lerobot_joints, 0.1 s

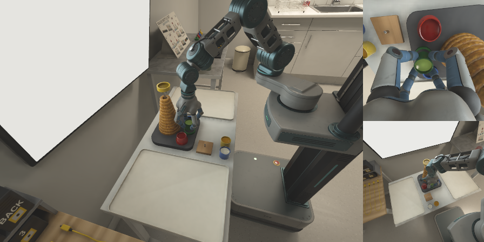R joints 41 -79 38 96 0 45 87, 516 151 78, 0 0 -100, 65 -76 0, 41, tips 0 -30 156, 30 0 157, 0 30 157, -30 0 157. Torso joints 581. Base. Camera 351 716 632, 25 -69 -67, -96 -29 -6
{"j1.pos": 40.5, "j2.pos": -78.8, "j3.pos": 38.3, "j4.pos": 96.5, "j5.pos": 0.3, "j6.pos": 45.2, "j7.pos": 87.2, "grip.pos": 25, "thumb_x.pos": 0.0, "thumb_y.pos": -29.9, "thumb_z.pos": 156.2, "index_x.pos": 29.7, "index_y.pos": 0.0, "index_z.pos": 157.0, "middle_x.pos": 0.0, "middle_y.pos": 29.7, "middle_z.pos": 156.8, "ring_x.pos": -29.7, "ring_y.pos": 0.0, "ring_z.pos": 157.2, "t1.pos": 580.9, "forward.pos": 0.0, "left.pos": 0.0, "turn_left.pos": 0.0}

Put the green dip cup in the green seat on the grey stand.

{"j1.pos": 40.5, "j2.pos": -78.8, "j3.pos": 38.9, "j4.pos": 96.6, "j5.pos": 0.3, "j6.pos": 44.5, "j7.pos": 87.3, "grip.pos": 16, "thumb_x.pos": 0.0, "thumb_y.pos": -22.4, "thumb_z.pos": 153.4, "index_x.pos": 15.5, "index_y.pos": 0.0, "index_z.pos": 151.0, "middle_x.pos": 0.0, "middle_y.pos": 16.7, "middle_z.pos": 151.7, "ring_x.pos": -15.5, "ring_y.pos": 0.0, "ring_z.pos": 151.3, "t1.pos": 580.8, "forward.pos": 0.1, "left.pos": 0.0, "turn_left.pos": 0.0}
